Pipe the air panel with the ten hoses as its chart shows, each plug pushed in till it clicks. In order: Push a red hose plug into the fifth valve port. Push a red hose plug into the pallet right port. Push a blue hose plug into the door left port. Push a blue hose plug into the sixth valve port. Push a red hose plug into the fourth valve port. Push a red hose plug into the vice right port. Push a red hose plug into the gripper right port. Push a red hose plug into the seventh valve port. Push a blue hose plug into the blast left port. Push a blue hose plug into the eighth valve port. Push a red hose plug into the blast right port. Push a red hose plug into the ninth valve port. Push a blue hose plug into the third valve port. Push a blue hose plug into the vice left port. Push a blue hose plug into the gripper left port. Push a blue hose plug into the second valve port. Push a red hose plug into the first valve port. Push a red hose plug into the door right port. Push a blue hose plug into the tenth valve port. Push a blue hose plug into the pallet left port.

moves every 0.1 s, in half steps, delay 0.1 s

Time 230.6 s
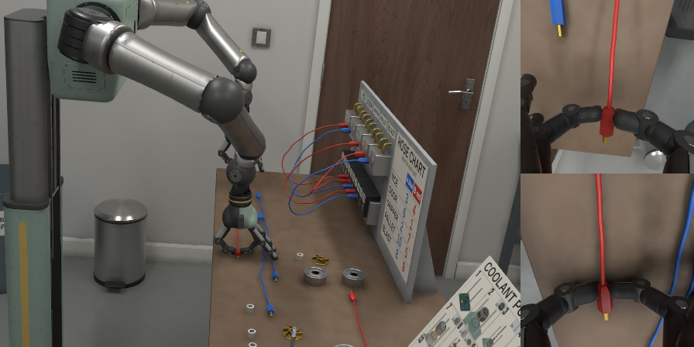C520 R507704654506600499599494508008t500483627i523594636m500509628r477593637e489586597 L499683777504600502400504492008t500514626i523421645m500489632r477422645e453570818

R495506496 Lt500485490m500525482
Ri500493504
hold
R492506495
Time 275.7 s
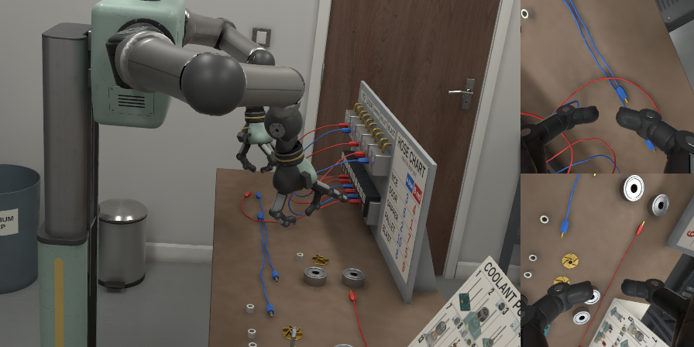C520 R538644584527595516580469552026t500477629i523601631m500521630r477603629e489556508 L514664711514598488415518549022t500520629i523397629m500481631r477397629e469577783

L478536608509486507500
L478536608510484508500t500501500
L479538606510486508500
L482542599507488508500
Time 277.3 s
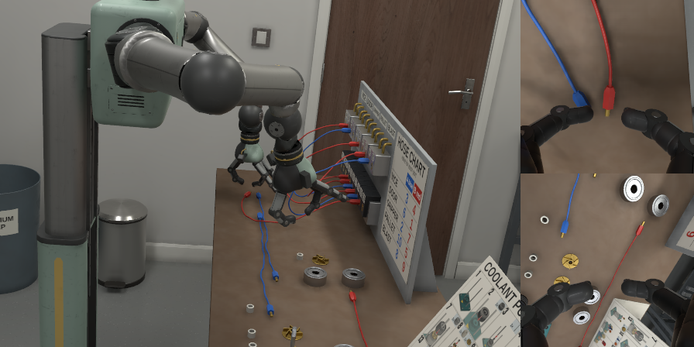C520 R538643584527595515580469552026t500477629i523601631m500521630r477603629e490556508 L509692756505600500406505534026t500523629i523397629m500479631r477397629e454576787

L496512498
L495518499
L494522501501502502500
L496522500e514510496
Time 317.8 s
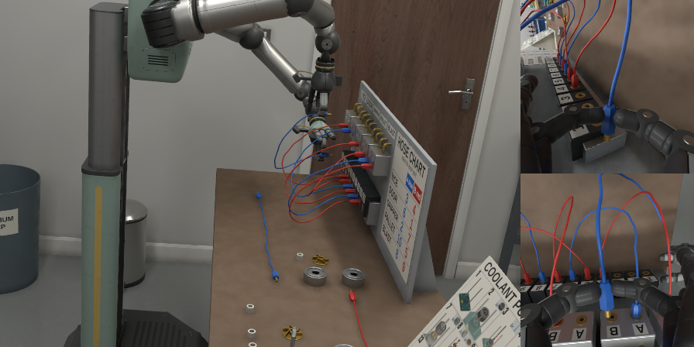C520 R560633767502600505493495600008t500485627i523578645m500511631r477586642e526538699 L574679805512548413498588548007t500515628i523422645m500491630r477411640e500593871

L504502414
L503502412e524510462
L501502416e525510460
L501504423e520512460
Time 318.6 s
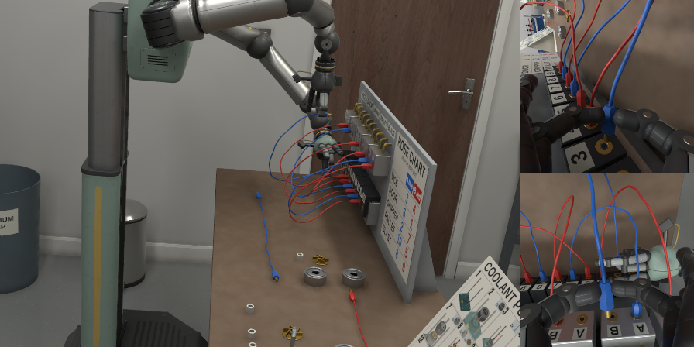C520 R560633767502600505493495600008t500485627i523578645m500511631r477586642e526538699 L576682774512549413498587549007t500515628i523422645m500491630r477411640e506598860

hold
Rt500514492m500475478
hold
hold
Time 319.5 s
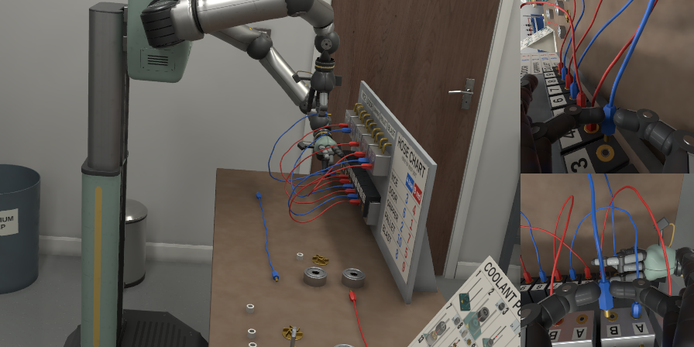C520 R560633767502600505493495600007t500485628i523578645m500509630r477586642e526538699 L576682774512548413498587549007t500515628i523422645m500491630r477411640e507598860

L510492506
L513496502
L511498496
L510502494
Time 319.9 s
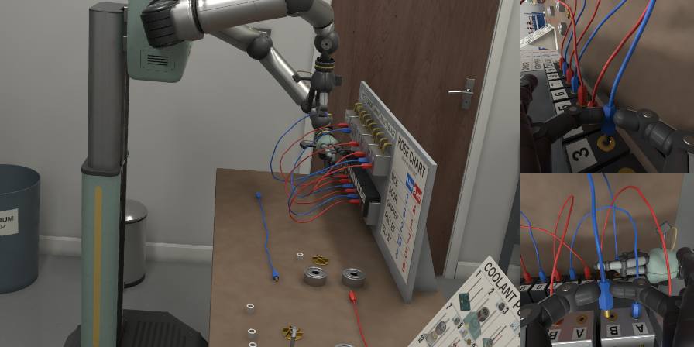C520 R560633767502600505493495600007t500485628i523578645m500509630r477586642e526538699 L579681775513548413498588548007t500515628i523422645m500491630r477411640e507598858

L509502492
L509500492
L507498496
L507496503m500523483
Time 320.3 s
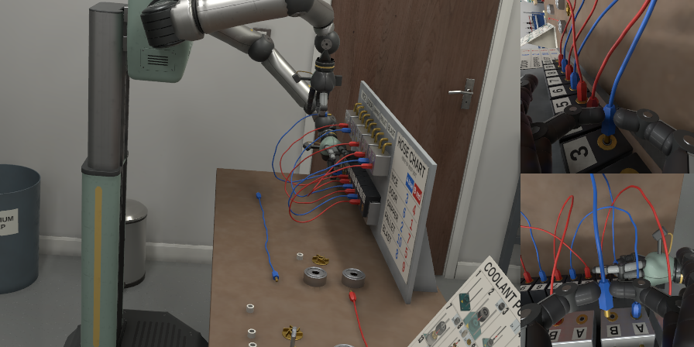C520 R560633767502600505493495600007t500485628i523578645m500509630r477586642e526538699 L581682774513548413498588548007t500515628i523422645m500491630r477411640e508599855

L508494505501496497500
L510492508501494497500
L510492508
L509494507501498497500
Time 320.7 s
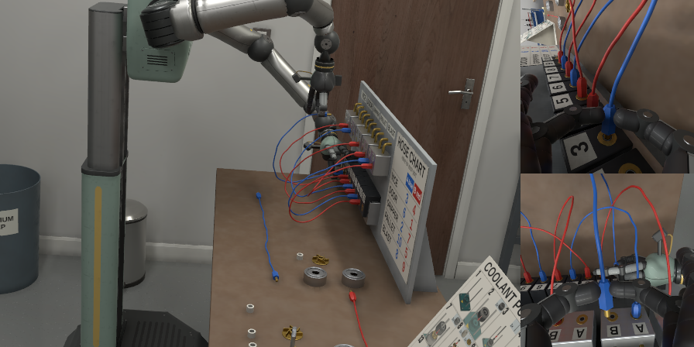C520 R560633767502600505493495600007t500485628i523578645m500509630r477586642e526538699 L582681775515548414498588548007t500515628i523422645m500491630r477411640e508599856

hold
hold
hold
L506494506500494496500
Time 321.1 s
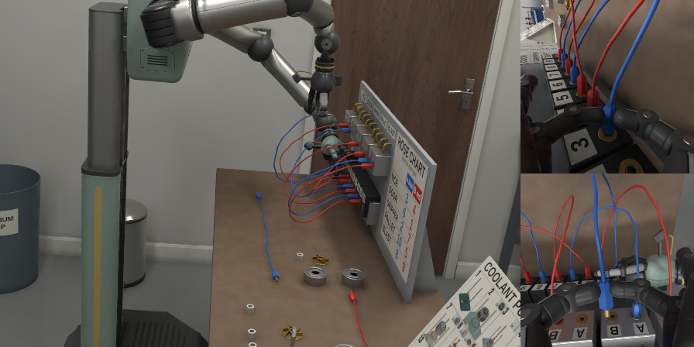C520 R560633767502600505493495600007t500485628i523578645m500509630r477586642e526538699 L583681775516548414498588548007t500515628i523422645m500491630r477411640e508599856

L510494508500490493500
L515494510501490495500
L519492508
L520494507
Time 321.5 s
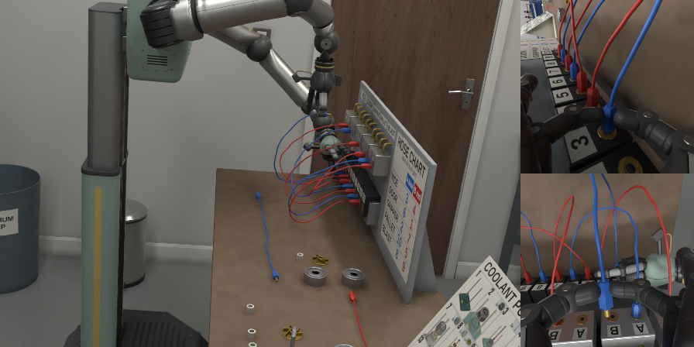C520 R560633767503600505493495600007t500485628i523578645m500509630r477586642e526538699 L583681775521548414498588548007t500515628i523422645m500490631r477411640e506600858

L522494506
L523492507
Lm500524481
L522492510501498497500
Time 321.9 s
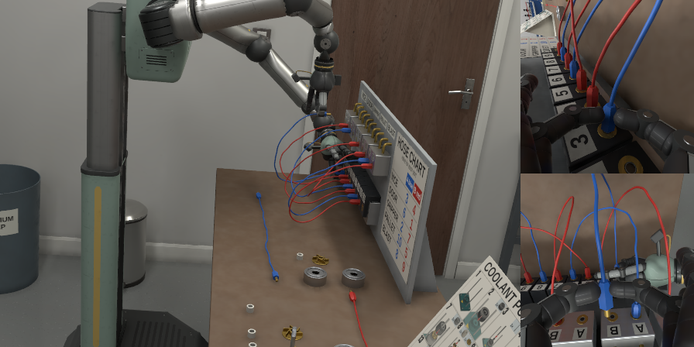C520 R560633767503600505493495600007t500485628i523578645m500509630r477586642e526538700 L584681775521547414498588548007t500515628i523422645m500490631r477411640e507600857

Rt500515490m500477482 L522492510
hold
hold
hold
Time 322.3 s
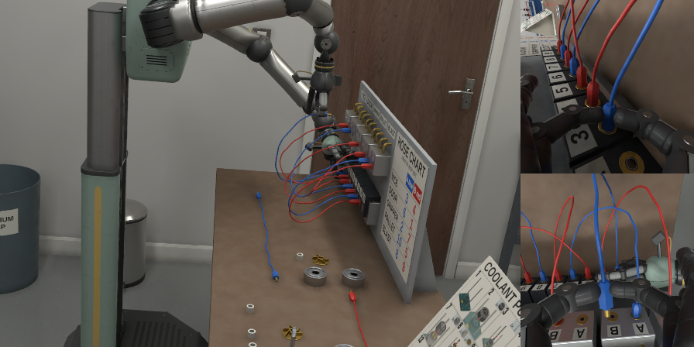C520 R560633767502600505493495600007t500485628i523578645m500509630r477586642e526538700 L585681775521547414498588548008t500515628i523422645m500490631r477411640e507600857

L513494506
L510494506
L505494504
L497496502t500488493m500519486
L496496500t500496498m500507496
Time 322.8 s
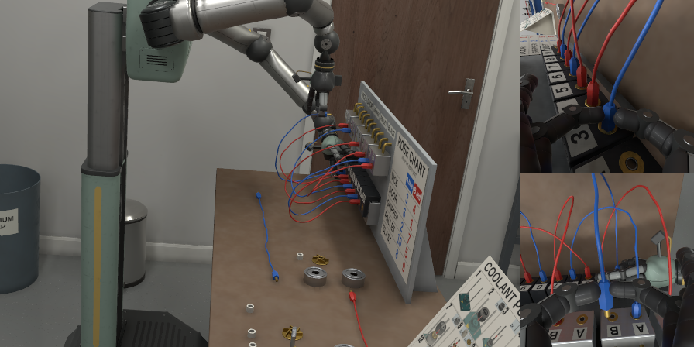C520 R560633767502600505493495600007t500485628i523578645m500509630r477586642e526538700 L585681775521547415498588548008t500515628i523422645m500490631r477411640e507600858

Lt500501500m500500501
L495496503m500499500
L494494506t500501500
L489488516t500501499m500499499
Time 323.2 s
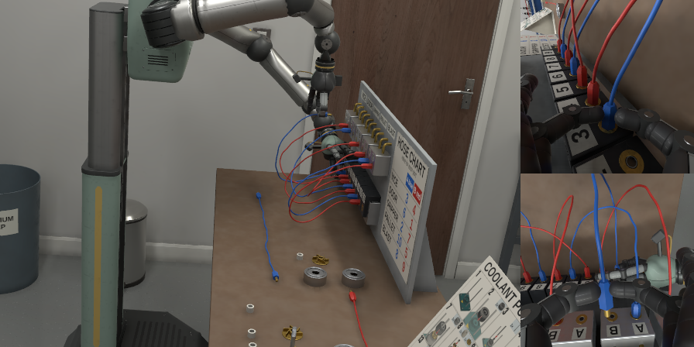C520 R560633767502600505493495600007t500485628i523578645m500509630r477586642e526538699 L584680776522547415498588548010t500517629i523422645m500489632r477411640e506599859

L482482532i500498499m500498500r500499499
L471480552t500504500i500488494m500494500r500493495
L458478570t500507501i500486492m500491500r500494496
L449478582i500486492m500492500r500489491e463470564
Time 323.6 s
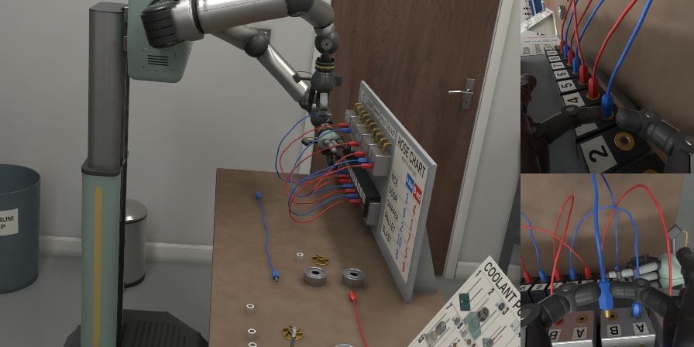C520 R560633767502600505493495600007t500485628i523578645m500509630r477586642e526538699 L580677785522548415498587548015t500519628i523416642m500486631r477409639e500595870

L445478587t500503501i500487491e456468563
L442478586501500502500i500489492r500493494e452468561
L441476581502496503500r500495496e449464559
L440468564508486509500i500496496e440456559
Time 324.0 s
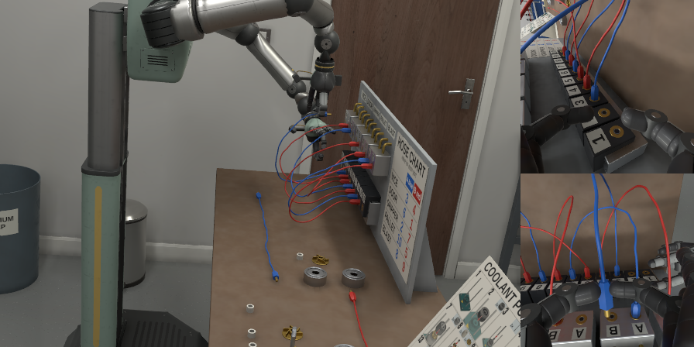C520 R560633767502600505493495600007t500485628i523578645m500509630r477586642e526538699 L568673805523548415497587549026t500523629i523400632m500479631r477400631e489586885

L440460548516476516500
L437452535524466521500
L435450525526460524500
L436448522527458526500i500497497
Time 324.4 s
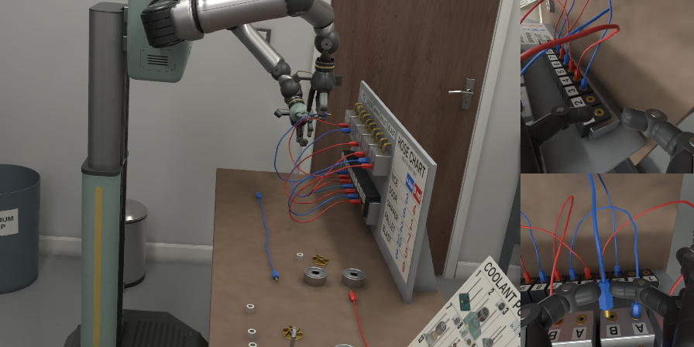C520 R560633767502600505493495600007t500485628i523578645m500509630r477586642e526538699 L555664816533563429474578557026t500523629i523402633m500479631r477398629e472575898

L438450521528460528500
L438448521530460526500i500493494
L440450520530460526500i500492492
L438452521528460528500
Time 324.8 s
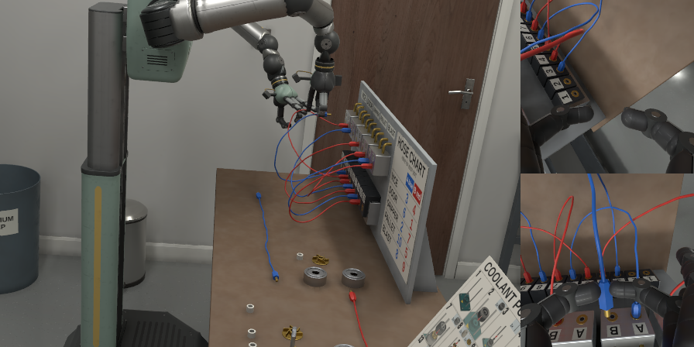C520 R560633767502600505493495600007t500485628i523578645m500509630r477586642e526538699 L541654821537582456442557558026t500523629i523401632m500479631r477398629e463567902

L440452520527460526500i500494493
L451458515524466521500i500498497
L465470512519474517500i500498499e547470481
Rt500516489m500477483 L479482508512484512500i500499499e536478486
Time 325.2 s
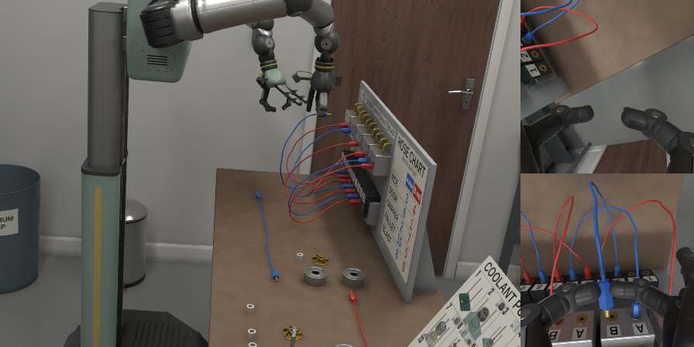C520 R560633767502600505493495600007t500485628i523578645m500509630r477586642e526538699 L529645827531593482419536547026t500523629i523399630m500479631r477398629e469561900

L491492501506494506500i500498498e520488490
Li500499499
L496498498
hold
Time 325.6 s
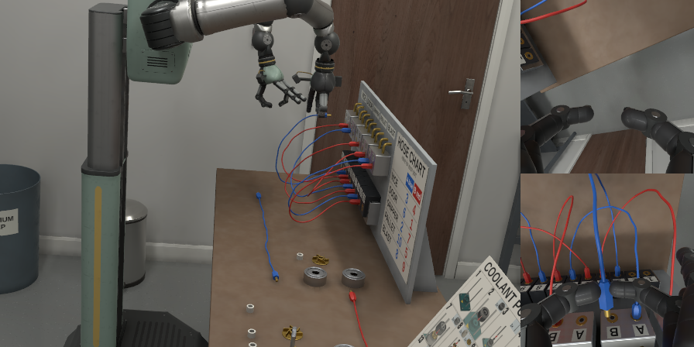C520 R560633767502600505493495600007t500485628i523578645m500510630r477586642e526539699 L528644828529595487416531544026t500523629i523397629m500479631r477398629e471560899

hold
hold
hold
L500498496
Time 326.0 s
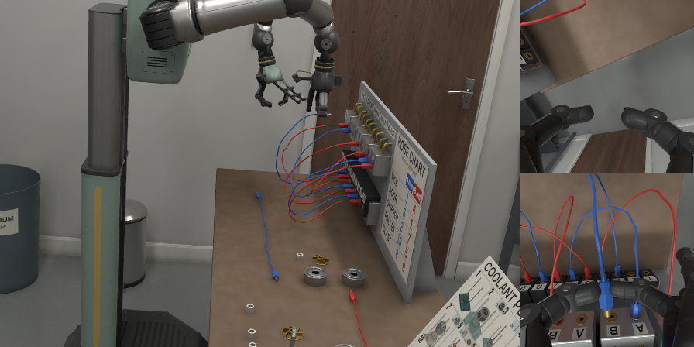C520 R560633767502600505493495600007t500485628i523578645m500510630r477586642e526539699 L527644828528595487416531544026t500523629i523397629m500479631r477398629e471560898

hold
hold
L498498497
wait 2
B500500504
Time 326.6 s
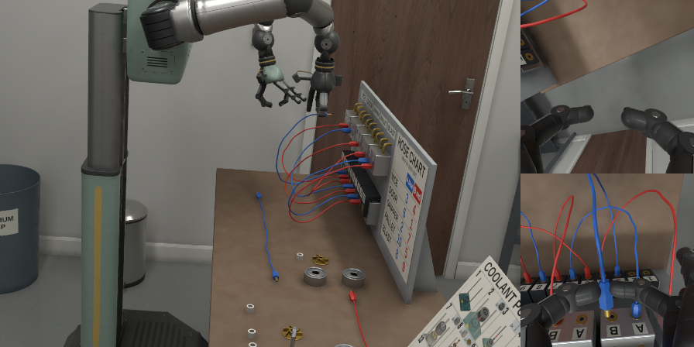C520 R560633767502600505493495600007t500485628i523578645m500510630r477586642e526539699 L528644827528595487416531544026t500523629i523397629m500479631r477398629e472560898

B501500517
B501501534
B502501549
B502501559
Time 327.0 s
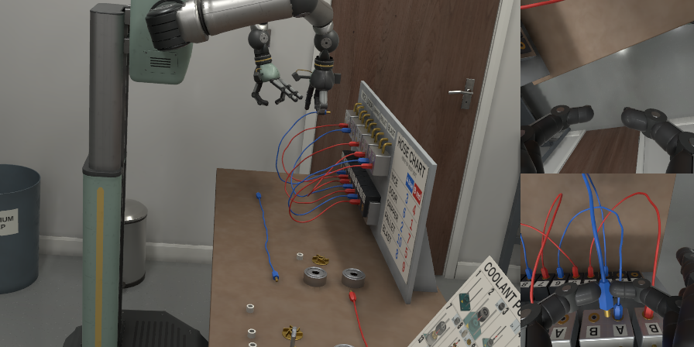C520 R559633780502600506484495599007t500485628i523578645m500510630r477586642e532539709 L521644837529595490412531536026t500523629i523397629m500479631r477398629e459560903

B502501563
L496498498 B502501560
B502501553
B502500540
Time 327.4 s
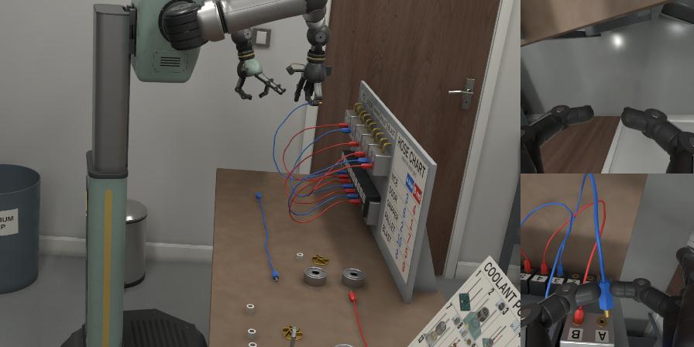C520 R554633806501600505466495594007t500485628i523578645m500510630r477586642e539539731 L506644855531595495407531519026t500523629i523397629m500479631r477398629e433560907

B501500523
hold
hold
hold
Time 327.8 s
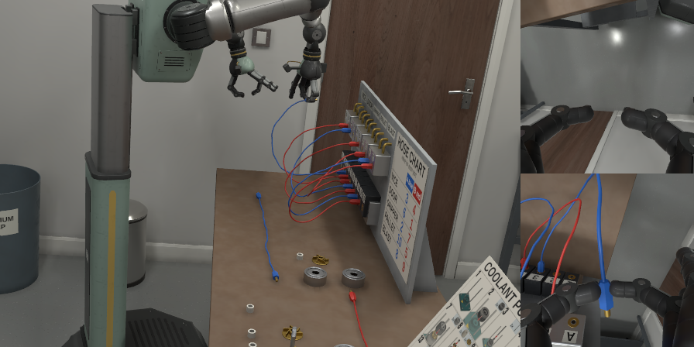C520 R552633810501600506462495593007t500485628i523578645m500510630r477586642e541539735 L503644857531595497406531516026t500523629i523397629m500479631r477398629e428560908

hold
hold
hold
hold
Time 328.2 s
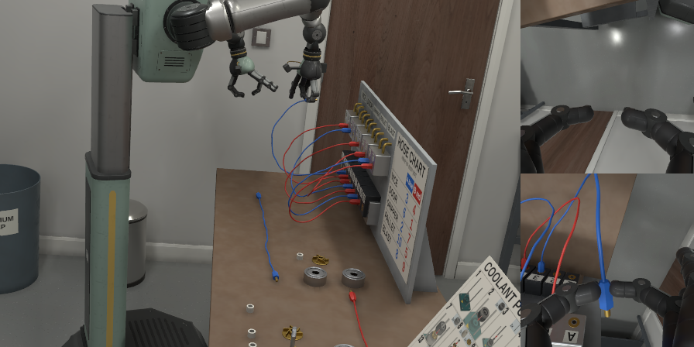C520 R552633811501600506462495593007t500485628i523578645m500510630r477586642e541539735 L502644858531595497406531516026t500523629i523397629m500479631r477398629e427560908

hold
R501500495499504498500
R507504491497510499500m500477484
R517510485490520499500
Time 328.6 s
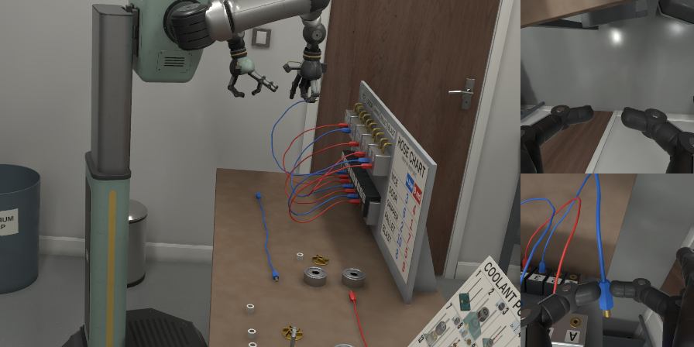C520 R553634810501600504466496594007t500485628i523578645m500510630r477586642e541539736 L503644857531595497406531516026t500523629i523397629m500479631r477398629e428560908

R529516478485532498500e484494540
R541524478484536496500
R550528479485532495500
R557538482489520497500
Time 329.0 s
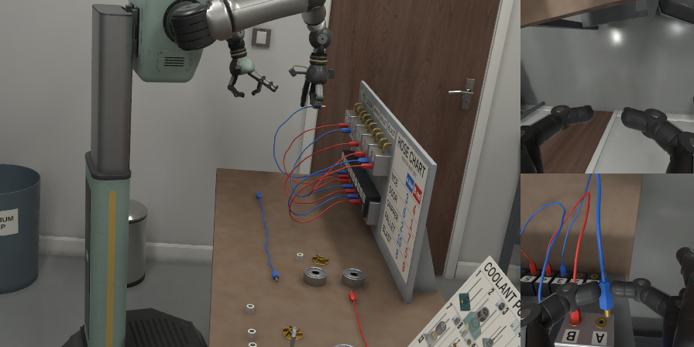C520 R562639806503600492490508599007t500485628i523578645m500510630r477586642e538541744 L502644858531595497406531516026t500523629i523397629m500479631r477398629e428560908

R561540489496508498500
R551540493
R536534495500500500500
R519520496
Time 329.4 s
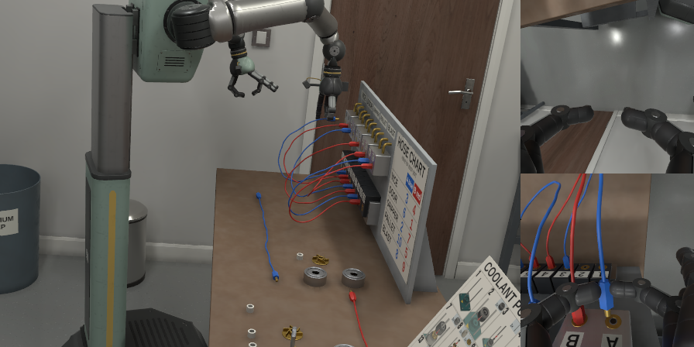C520 R573648804503599490493511599007t500485628i523578645m500510630r477586642e538549750 L503644857531595497406531516026t500523629i523397629m500479631r477398629e428560908

R505508497
R500502496
hold
hold
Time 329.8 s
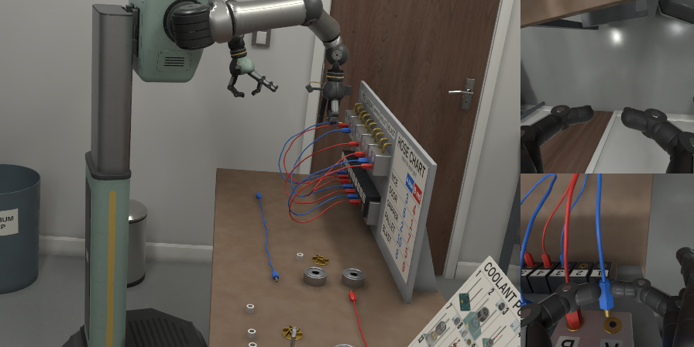C520 R574650804503599490493511599007t500485628i523578645m500510630r477586642e538550750 L502644857531595497406531516026t500523629i523397629m500479631r477398629e428560908

hold
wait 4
R497498495
hold
hold
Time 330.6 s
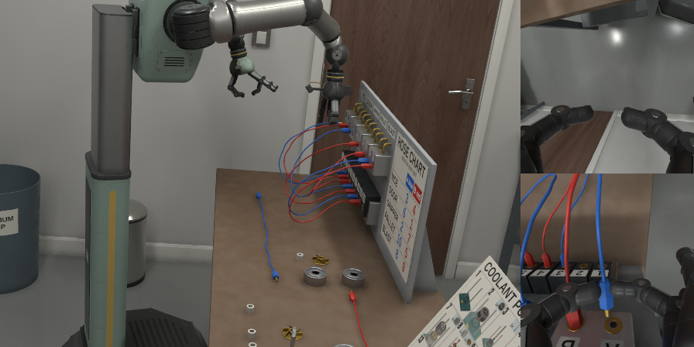C520 R574650804503599490493511599007t500485628i523578645m500510630r477586642e538550750 L503644857531595497406531516026t500523629i523397629m500479631r477398629e428560908

hold
R499494503501500497500
R501490509501502495500
R507492508
R512496500
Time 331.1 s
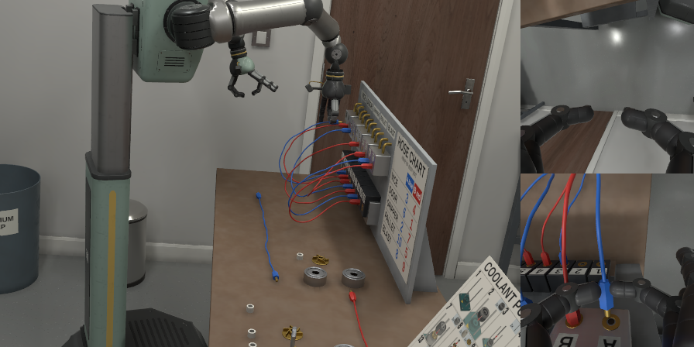C520 R575649806505599490494510599007t500485628i523578645m500510630r477586642e537550751 L503644857531595497406531516026t500523629i523397629m500479631r477398629e428560908

R514502496
R511506496
R509506495
R507504496
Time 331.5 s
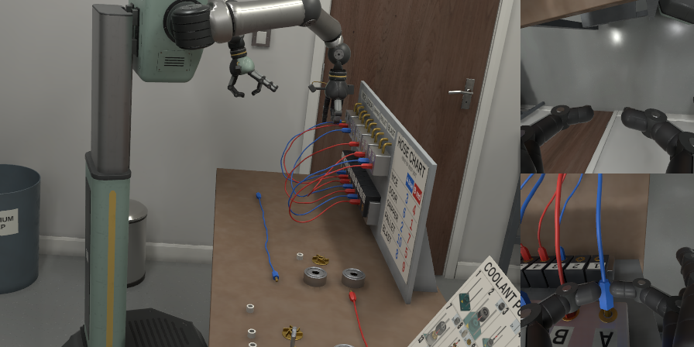C520 R578650806505599490494510599007t500485628i523578645m500510630r477586642e537551753 L503644857531595497406531516026t500523629i523397629m500479631r477398629e428560908

R508502498
R509498499
R512494500501500497500
R512492500500498496500
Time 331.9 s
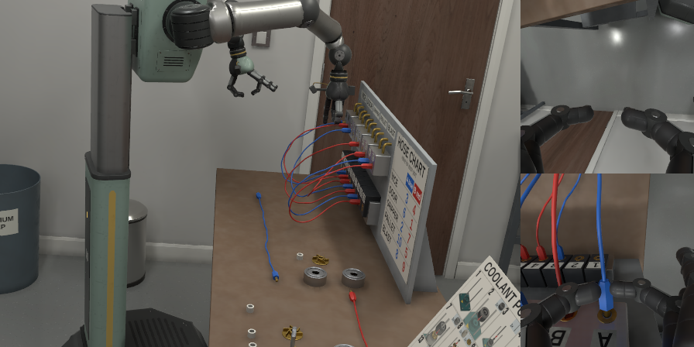C520 R578650806505599490494510599007t500485628i523578645m500510630r477586642e536552754 L502644857531595497406531516026t500523629i523397629m500479631r477398629e428560908

hold
R509494499
R504496500502500499500
hold
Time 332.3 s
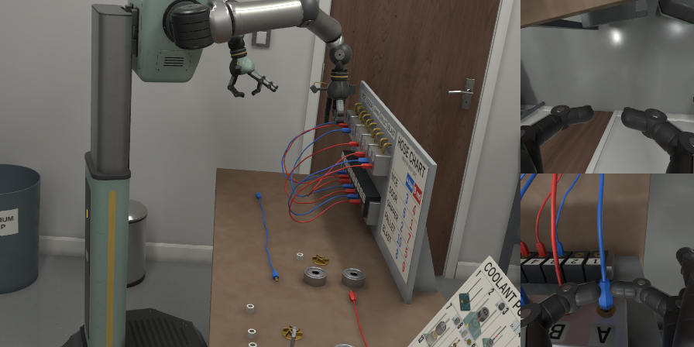C520 R579649806507599490494511599007t500485628i523578645m500510630r477586642e536552754 L503644857531595497406531516026t500523629i523397629m500479631r477398629e428560908

Rt500516487
R505496501
R511494503501496495500
R516492507501494490500
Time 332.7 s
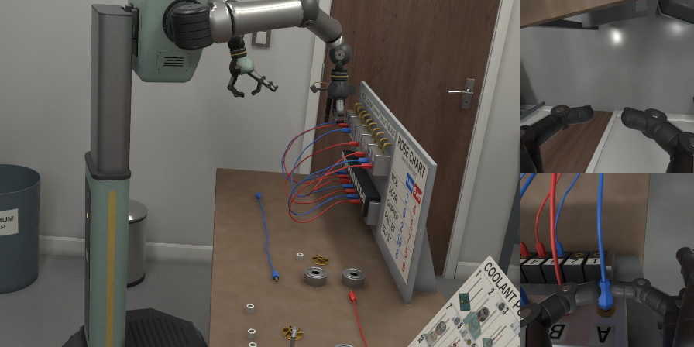C520 R579649806508599490493511599007t500485628i523578645m500509630r477586642e536552754 L502644857531595497406531516026t500523629i523397629m500479631r477398629e428560908

R517492506
R519494505t500516490m500476481
R523496503501498497500
R524496502
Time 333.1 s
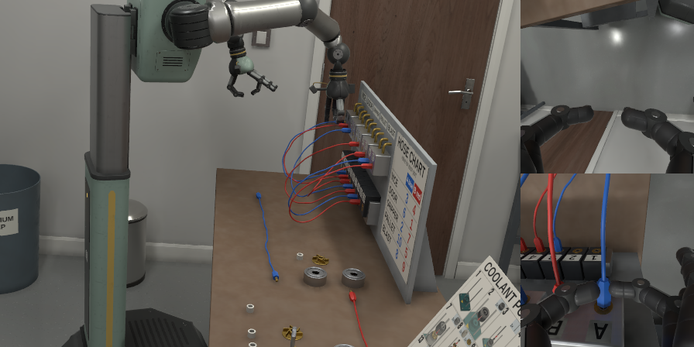C520 R580649807510599490492511599008t500484629i523578645m500509630r477586642e535552755 L502643857531595497406531516026t500523629i523397629m500479631r477398629e428560908

R524496502
hold
R522494501
R524494502
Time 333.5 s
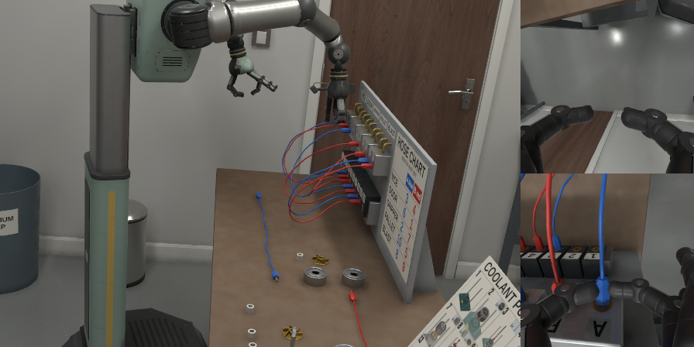C520 R581649807511599490492511599008t500483629i523578645m500508630r477586642e535552755 L502643857531595497406531516026t500523629i523397629m500479631r477398630e428560908

hold
hold
hold
hold
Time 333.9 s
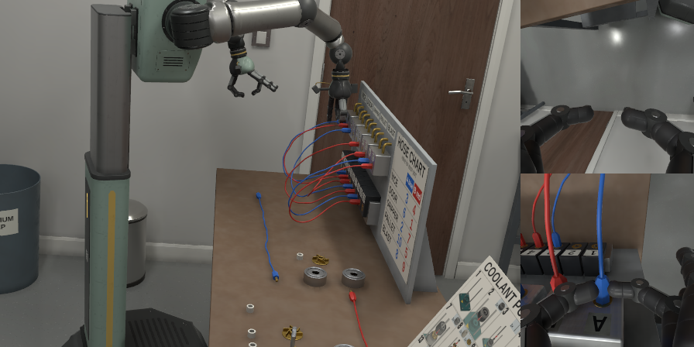C520 R582649807511599490492511599008t500483629i523578645m500508630r477586642e535552756 L503644857531595497406531516026t500523629i523397629m500479631r477398629e428560908

R510496501
R507496500502498496500
R502498499
R497500499501498497500t500514492m500482487
